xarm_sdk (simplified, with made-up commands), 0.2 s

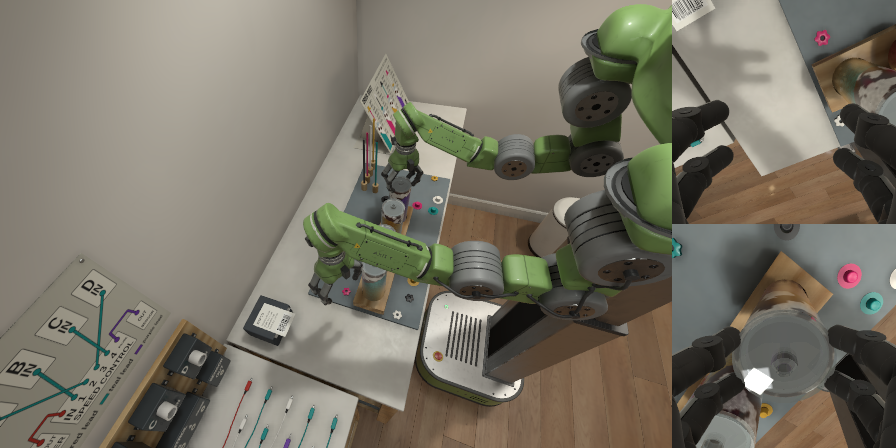R 463 -177 234, 0 0 -100, -78 -62 0, 57, tips 19 -36 146, 18 37 146, -18 37 145, -18 -38 146. L 529 268 292, 0 0 -100, -46 -89 0, 76, tips 18 46 146, 18 -46 147, -18 -46 146, -18 46 147. Base. Camera 359 564 1022, 27 -52 -81, -93 -35 -8
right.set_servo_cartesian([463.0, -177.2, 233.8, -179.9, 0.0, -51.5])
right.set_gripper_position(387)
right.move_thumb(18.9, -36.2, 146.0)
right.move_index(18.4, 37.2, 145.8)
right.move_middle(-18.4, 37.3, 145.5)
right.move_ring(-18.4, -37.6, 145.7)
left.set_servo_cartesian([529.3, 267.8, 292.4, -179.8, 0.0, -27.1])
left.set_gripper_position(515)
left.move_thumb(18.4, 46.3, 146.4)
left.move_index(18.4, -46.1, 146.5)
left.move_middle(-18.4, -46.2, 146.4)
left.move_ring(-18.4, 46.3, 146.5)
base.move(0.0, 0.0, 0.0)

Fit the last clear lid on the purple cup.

right.set_servo_cartesian([461.8, -177.9, 234.3, -179.9, 0.0, -51.6])
right.set_gripper_position(363)
right.move_thumb(19.0, -37.4, 146.0)
right.move_index(18.4, 38.3, 145.8)
right.move_middle(-18.4, 38.3, 145.6)
right.move_ring(-18.4, -38.8, 145.8)
left.set_servo_cartesian([528.9, 267.8, 292.3, -179.8, 0.0, -27.2])
left.set_gripper_position(518)
left.move_thumb(18.4, 47.1, 145.9)
left.move_index(18.4, -46.5, 146.5)
left.move_middle(-18.4, -46.5, 146.4)
left.move_ring(-18.4, 47.2, 146.4)
